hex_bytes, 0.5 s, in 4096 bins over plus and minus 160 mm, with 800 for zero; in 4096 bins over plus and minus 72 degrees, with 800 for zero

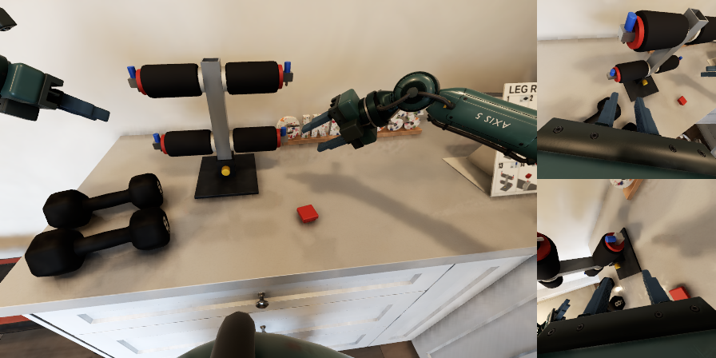R 110 258 459, -68 63 38, 66 75 -8, 54. L -329 173 398, 41 69 60, 88 -14 -44, 30. Base. Head -7 40. Camera 440, 0 64 77, 100 0 0

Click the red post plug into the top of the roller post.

51FA9F9245D96EBC588344C09AB7C09BB62E647BB2800800800800800
